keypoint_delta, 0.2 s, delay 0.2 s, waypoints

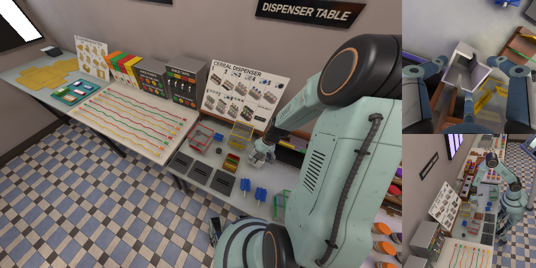R 314 674 339, 0 100 0, -85 0 53, 81, tips 0 -52 147, 41 22 147, -41 23 146. Base. Camera 721, 0 81 58, 100 0 0

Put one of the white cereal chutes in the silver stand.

R501486502483500508517501488t500513499i482491497m518491497 B501500500
